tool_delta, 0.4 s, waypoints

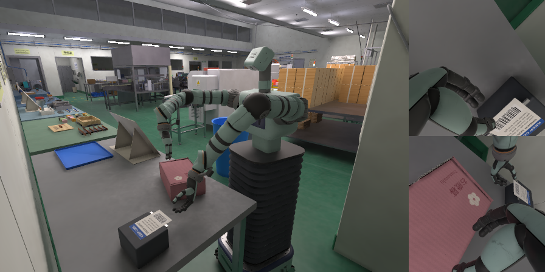R -184 389 915, -11 98 18, 30 21 -93, 54, tips 13 6 105, 18 72 105, 3 73 105. L -105 458 603, -69 14 -71, -10 -99 -10, 26, tips 13 -20 105, 18 -58 106, 4 -58 105. Base. Camera 545, 0 31 95, 100 1 0

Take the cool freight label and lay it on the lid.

R500500500500500500501t500500500i500500500m500500500 L500496549500500500499t500501500i500500500 B500500500
